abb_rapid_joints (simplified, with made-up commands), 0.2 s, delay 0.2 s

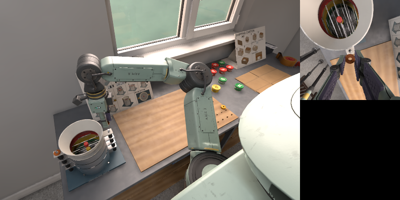R joints 35 116 -70 105 -59 101 6, 613 178 246, 0 0 -100, 94 -33 0, 21. Torso joints 601. Base. Camera 180 211 736, 64 -35 -69, -48 -88 0
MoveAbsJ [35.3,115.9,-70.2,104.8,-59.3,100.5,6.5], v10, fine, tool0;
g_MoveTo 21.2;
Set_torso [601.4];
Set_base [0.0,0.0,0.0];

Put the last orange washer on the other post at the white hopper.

MoveAbsJ [35.5,114.4,-72.1,107.1,-61.1,98.5,7.1], v150, fine, tool0;
g_MoveTo 11.7;
